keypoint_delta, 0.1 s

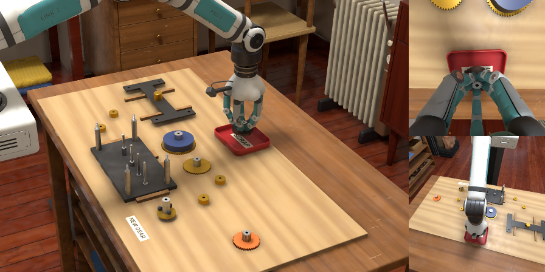R 114 923 1547, 0 100 -1, 46 0 89, 10, tips 0 -12 146, 12 -4 147, 7 11 146, -8 10 147, -12 -3 146. Base. Camera 1748, 1 53 85, 100 -1 0

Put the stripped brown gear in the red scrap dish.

R500521500497501494503500506t500523485i471513476m483476478r520472474l531507476 B500500500
